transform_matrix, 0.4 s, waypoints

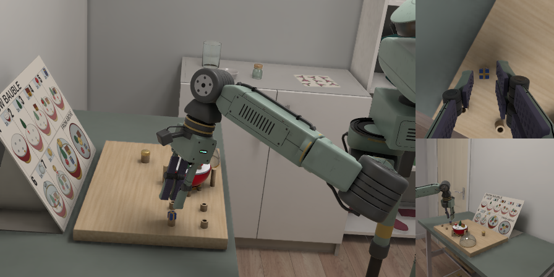R 675 192 99, 23 14 -96, 54 -84 1, 28. Camera 618 1220 671, 0 -92 -39, -100 -4 9
matrix: 0.812 0.537 0.228 0.675 0.519 -0.843 0.139 0.192 0.267 0.005 -0.964 0.099; gripper: 0.028

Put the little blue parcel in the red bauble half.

matrix: 0.808 0.543 0.227 0.677 0.525 -0.839 0.142 0.193 0.268 0.005 -0.963 0.072
